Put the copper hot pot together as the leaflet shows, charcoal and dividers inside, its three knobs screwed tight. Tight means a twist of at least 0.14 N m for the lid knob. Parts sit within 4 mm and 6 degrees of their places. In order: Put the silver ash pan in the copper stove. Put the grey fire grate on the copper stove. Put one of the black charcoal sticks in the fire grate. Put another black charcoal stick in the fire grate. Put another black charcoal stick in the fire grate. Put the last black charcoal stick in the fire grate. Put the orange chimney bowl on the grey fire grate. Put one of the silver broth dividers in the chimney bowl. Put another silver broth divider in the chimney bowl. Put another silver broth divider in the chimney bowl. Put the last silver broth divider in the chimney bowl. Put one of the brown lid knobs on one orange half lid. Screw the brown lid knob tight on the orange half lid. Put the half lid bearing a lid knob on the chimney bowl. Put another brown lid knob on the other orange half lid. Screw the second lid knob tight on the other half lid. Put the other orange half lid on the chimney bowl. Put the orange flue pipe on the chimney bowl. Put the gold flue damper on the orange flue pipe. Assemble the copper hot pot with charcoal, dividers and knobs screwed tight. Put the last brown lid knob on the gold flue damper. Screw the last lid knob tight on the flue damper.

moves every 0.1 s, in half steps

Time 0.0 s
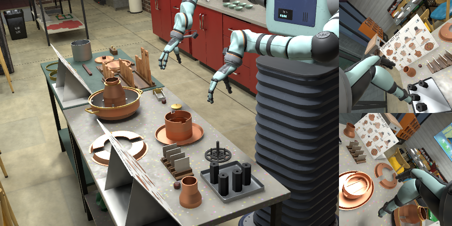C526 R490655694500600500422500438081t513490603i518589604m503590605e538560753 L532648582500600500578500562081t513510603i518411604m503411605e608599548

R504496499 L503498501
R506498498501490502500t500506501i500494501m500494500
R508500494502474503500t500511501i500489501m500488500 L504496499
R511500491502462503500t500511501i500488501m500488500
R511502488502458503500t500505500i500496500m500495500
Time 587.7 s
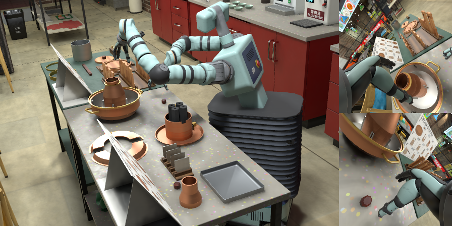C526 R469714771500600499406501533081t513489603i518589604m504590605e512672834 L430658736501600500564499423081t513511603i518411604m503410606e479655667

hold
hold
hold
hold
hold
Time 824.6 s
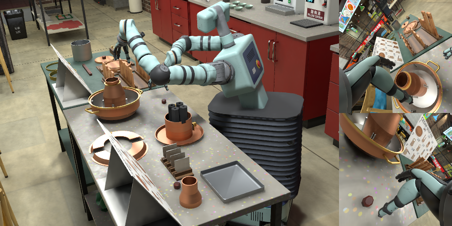C526 R469714770500600500406500533081t513489603i518589604m504590605e512672835 L430658734500600501564500423081t513511603i518411604m503410606e479655667

B524477501
B526476501
B521481501
B510491500
hold
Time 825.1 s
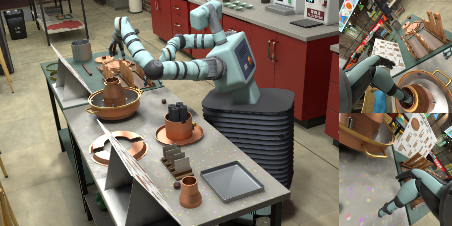C526 R462715785501600499405501533081t513489603i518589604m504590605e505672848 L423659750501600500564499423081t513511603i518411604m503410606e473655680

hold
hold
hold
hold
hold
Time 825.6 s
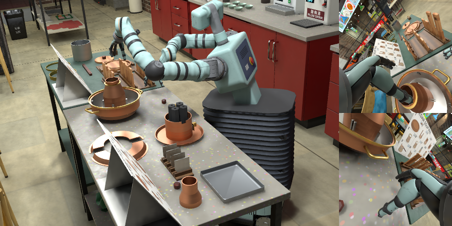C526 R463714784500600500405500533081t513489603i518589604m504590605e506672848 L424658749501600500564500423081t513511603i518411604m503410606e473655680

hold
hold
hold
hold
hold
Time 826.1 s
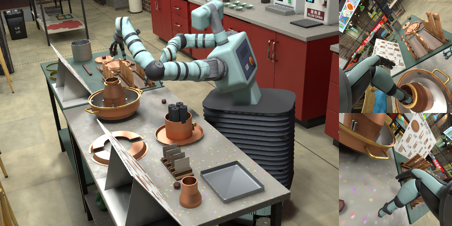C526 R463714783500600500405500532081t513489603i518589604m504590605e506672848 L424658748501600501564500423081t513511603i518411604m503410606e473655680

hold
hold
hold
hold
hold
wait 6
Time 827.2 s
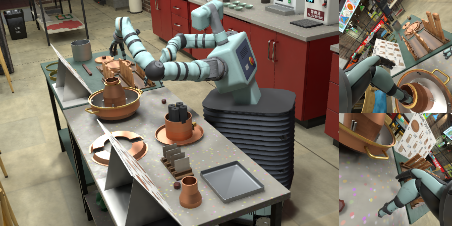C526 R463714783500600500405500532081t513489603i518589604m504590605e506672848 L424658748501600501564500423081t513511603i518411604m503410606e473655680

B497503500
B488511501
B479521501
B474525501
B477522502
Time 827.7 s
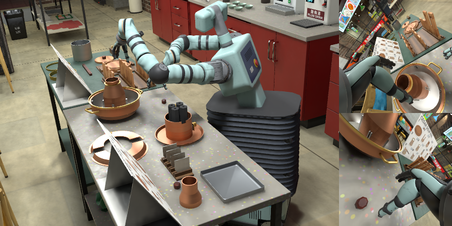C526 R469714770500600500405500532081t513489603i518589604m504590605e510672837 L430658734500600501565501424081t513511603i518411604m503410606e478655669

B486514501
hold
hold
hold
hold
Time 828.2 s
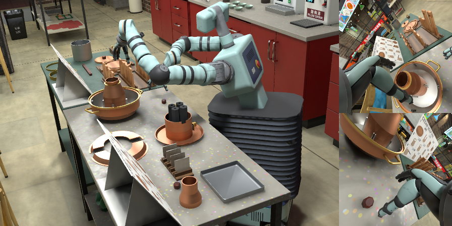C526 R469714769500600499405501532081t513489603i518589604m504590605e512673833 L430658734501600500565500424081t513511603i518411604m503410606e479655665

hold
hold
hold
hold
hold
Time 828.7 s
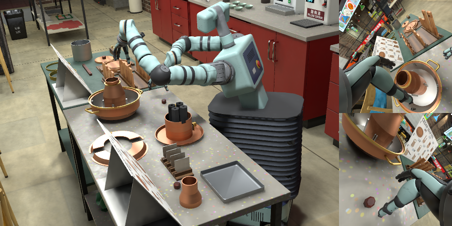C526 R469714768500600500405500532081t513489603i518589604m504590605e512672833 L430658733501600500565500424081t513511603i518411604m503410606e480655665

hold
hold
hold
hold
B505494500
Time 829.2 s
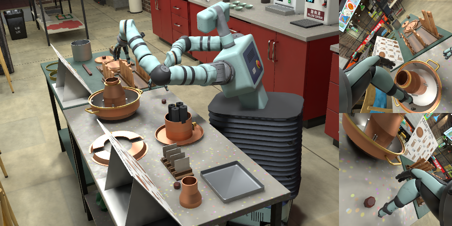C526 R469714768500600500405500532081t513489603i518589604m504590605e512672833 L430658733501600501565500424081t513511603i518411604m503410606e480655665

B515483500
B522475500
B523474499
B518480499
hold
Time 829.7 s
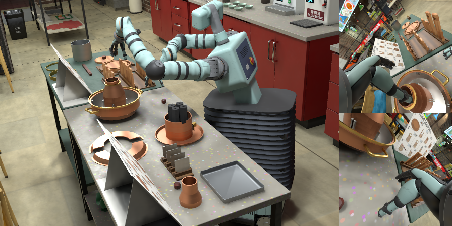C526 R463715785500600499405501532081t513489603i518589604m504590605e507672847 L425659750501600500564499424081t513511603i518411604m503410606e474655679

hold
hold
hold
hold
hold
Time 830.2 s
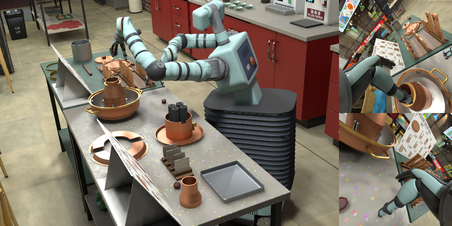C526 R464714783500600500405500532081t513489603i518589604m504590605e507672847 L425658748501600500564500424081t513511603i518411604m503410606e474655679

hold
hold
hold
hold
hold
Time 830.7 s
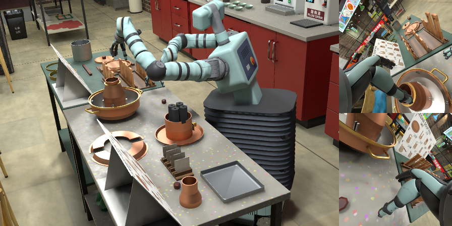C526 R464714782500600500405500532081t513489603i518589604m504590605e507672847 L426658747501600501565500424081t513511603i518411604m503410606e475655679

hold
hold
hold
hold
hold
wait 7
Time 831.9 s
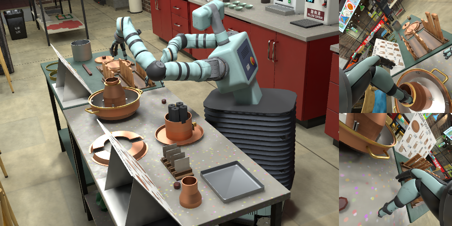C526 R464714782500600500405500532081t513489603i518589604m504590605e507672847 L426658747501600501564500424081t513511603i518411604m503410606e475655679

B496504500
B486514501
B478522501
B476524501
B481519501
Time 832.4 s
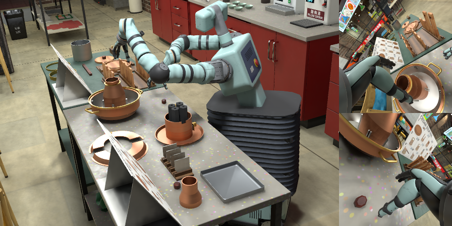C526 R469714771500600500405500532081t513489603i518589604m504590605e511672836 L431658735500600501565500424081t513511603i518411604m503410606e479655668

B491509500
hold
hold
hold
hold
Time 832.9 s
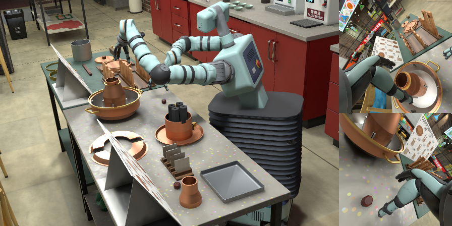C526 R469715770500600499405501532081t513489603i518589604m504590605e512672834 L430658735501600500565500424081t513511603i518411604m503410606e480655666

hold
hold
hold
hold
hold
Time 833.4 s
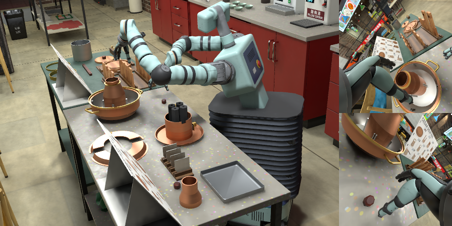C526 R470714769500600500405500532081t513489603i518589604m504590605e512672834 L431658734501600500565500424081t513511603i518411604m503410606e480655666

hold
hold
hold
B501499500
B507494500
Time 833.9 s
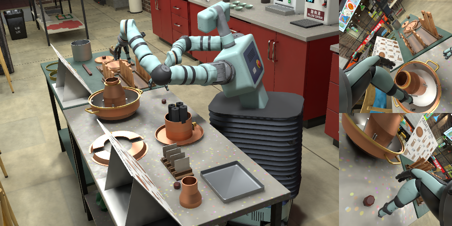C526 R470714769500600500405500532081t513489603i518589604m504590605e512672834 L431658733501600501565500424081t513511603i518411604m503410606e480655666

B518485499
B526478499
B527478499
B519484499
hold
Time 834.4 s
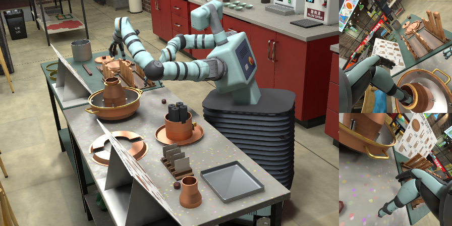C526 R462715784501600499405501532081t513489603i518589604m504590605e505672847 L423659750501600500564499423081t513511603i518411604m503410606e473655680

hold
hold
hold
hold
hold
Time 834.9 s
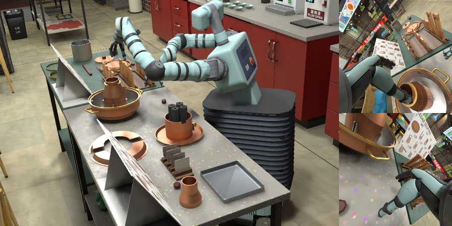C526 R463714783500600500405500532081t513489603i518589604m504590605e506672847 L424658747501600500564500424081t513511603i518411604m503410606e473655680

hold
hold
hold
hold
hold
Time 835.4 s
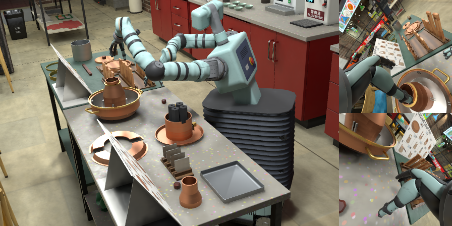C526 R463714783500600500405500532081t513489603i518589604m504590605e505672847 L424658747500600501564500424081t513511603i518411604m503410606e473655679

hold
hold
hold
hold
hold
hold
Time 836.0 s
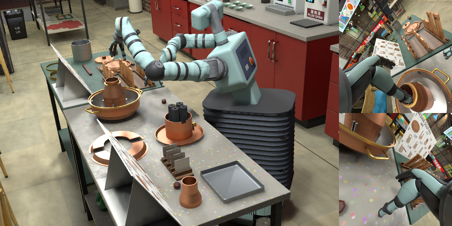C526 R463714783500600500405500532081t513489603i518589604m504590605e505672847 L424658747501600501564500424081t513511603i518411604m503410606e473655679

hold
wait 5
B496503500
B487512499
B477520499
B474522499
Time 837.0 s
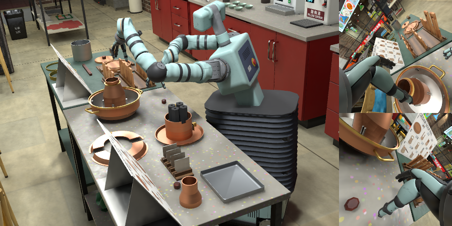C526 R467714775500600500405500532081t513489603i518589604m504590605e509672841 L428658740501600500564500423081t513511603i518411604m503410606e476655673

B479518499
B490509500
hold
hold
hold
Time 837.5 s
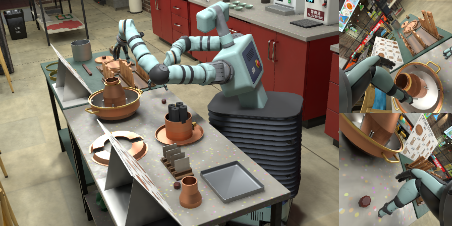C526 R468715771501600499406501533081t513489603i518589604m504590605e512673835 L429659737501600500564499423081t513511603i518411604m503410606e479656668

hold
hold
hold
hold
hold
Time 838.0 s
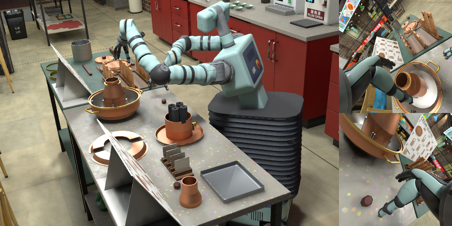C526 R469714770500600500405500533081t513489603i518589604m504590605e512672835 L430658735501600501564500423081t513511603i518411604m503410606e479655667

hold
hold
hold
hold
B502498500
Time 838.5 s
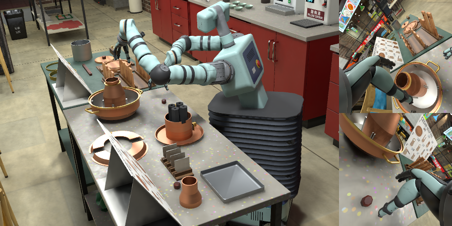C526 R469714770500600500405500533081t513489603i518589604m504590605e512672835 L430658735501600501564500423081t513511603i518411604m503410606e479655667

B511490500
B521481500
B525477500
B522480500
B512489500
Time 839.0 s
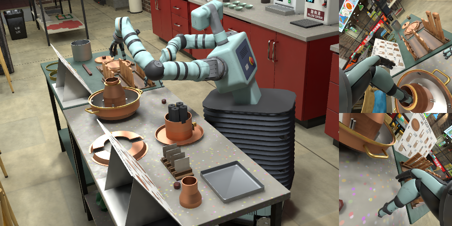C526 R462715785501600499405501533081t513489603i518589604m504590605e507673847 L423659750501600500564499423081t513511603i518411604m503410606e473655679

hold
hold
hold
hold
hold
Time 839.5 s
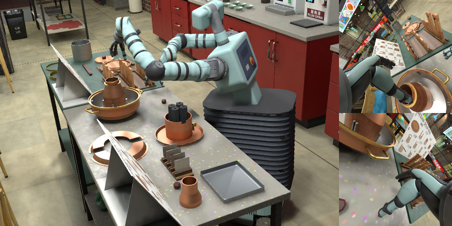C526 R463714783500600500405500533081t513489603i518589604m504590605e506672848 L425658747500600501564500423081t513511603i518411604m503410606e473655680

hold
hold
hold
hold
hold
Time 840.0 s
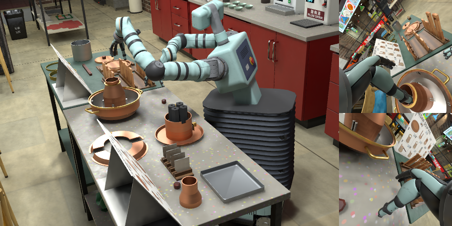C526 R463714783500600500405500533081t513489603i518589604m504590605e506672848 L425658748501600501564500423081t513511603i518411604m503410606e473655680

hold
hold
hold
hold
hold
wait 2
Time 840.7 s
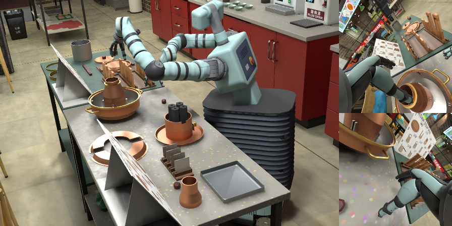C526 R463714783500600500405500533081t513489603i518589604m504590605e506672848 L424658748501600501564500423081t513511603i518411604m503410606e473655680

hold
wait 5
B494506500
B484516500
B477523500
B477524501
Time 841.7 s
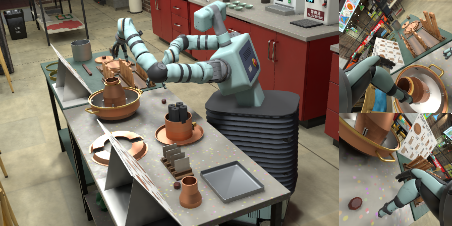C526 R466714776500600500405500533081t513489603i518589604m504590605e509672840 L428658741501600500564500423081t513511603i518411604m503410606e477655672

B485516501
hold
hold
hold
hold
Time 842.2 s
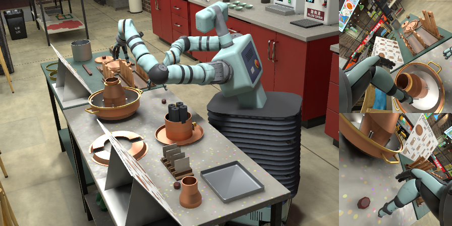C526 R468715771500600499405501533081t513489603i518589604m504590605e511673835 L429659736501600500564499423081t513511603i518411604m503410606e478655667

hold
hold
hold
hold
hold
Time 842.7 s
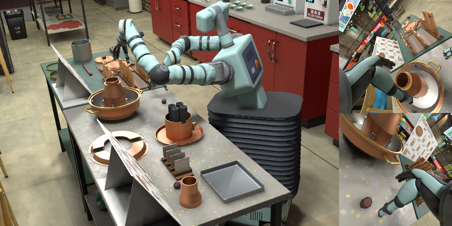C526 R468714770500600500405500532081t513489603i518589604m504590605e511672835 L429658735501600500564500423081t513511603i518411604m503410606e478655667

hold
hold
hold
hold
B503496500
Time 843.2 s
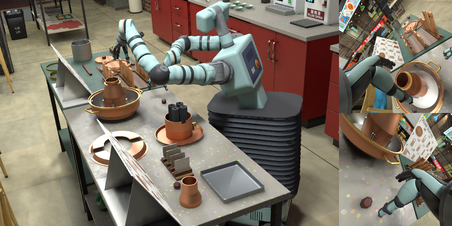C526 R468714770500600500405500532081t513489603i518589604m504590605e511672835 L430658735501600501564500423081t513511603i518411604m503410606e478655667

B512487501
B520478502
B523475502
B518480502
B509490501
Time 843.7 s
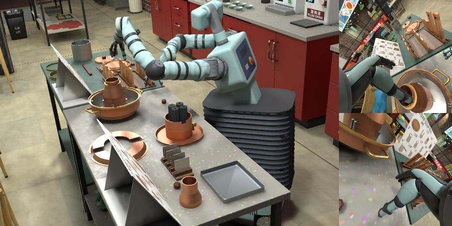C526 R463715784501600499405501532081t513489603i518589604m504590605e506673847 L424659750501600500565499424081t513511603i518411604m503410606e474655679

hold
hold
hold
hold
hold
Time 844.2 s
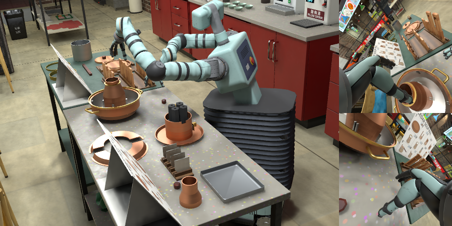C526 R463714783500600500405500532081t513489603i518589604m504590605e506672848 L425658747501600500565500424081t513511603i518411604m503410606e474655680

hold
hold
hold
hold
hold
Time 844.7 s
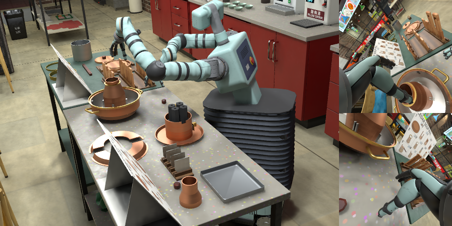C526 R463714783500600500405500532081t513489603i518589604m504590605e506672848 L425658747501600501565500424081t513511603i518411604m503410606e474655679

hold
hold
hold
hold
hold
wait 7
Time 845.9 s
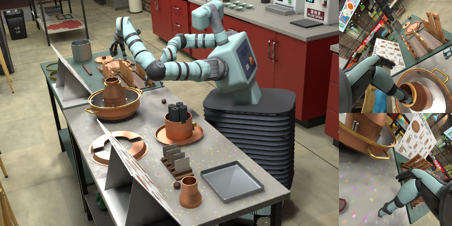C526 R463714783500600500405500532081t513489603i518589604m504590605e506672848 L425658747501600501565500424081t513511603i518411604m503410606e474655679

B498503500
B489511500
B479520499
B475525499
B478523500
